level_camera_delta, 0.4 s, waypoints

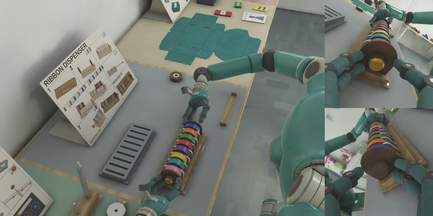R 118 913 893, -18 21 -96, -59 76 27, 49, tips 0 -34 145, 12 34 146, -12 29 144. L 15 913 630, 41 20 89, 85 -44 -29, 49, tips 0 34 145, 12 -33 146, -12 -32 146. Base. Camera 1750, 0 68 73, 100 1 0

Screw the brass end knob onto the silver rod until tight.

R508493523502500505509t500500500i500498500m500519502 L489493476501500502504t500500500i500500500m500491502 B500500500
